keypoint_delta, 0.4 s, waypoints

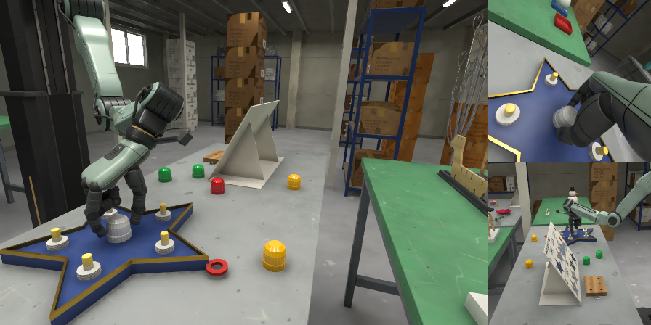R -245 274 479, -1 100 1, -70 0 -72, 29, tips 20 23 149, 20 88 150, 8 54 76, -13 52 68. Base. Camera 330, 1 28 96, 100 -3 0

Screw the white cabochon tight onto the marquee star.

R498500500476500516529500481t500497500i500504500m500499512r500497510
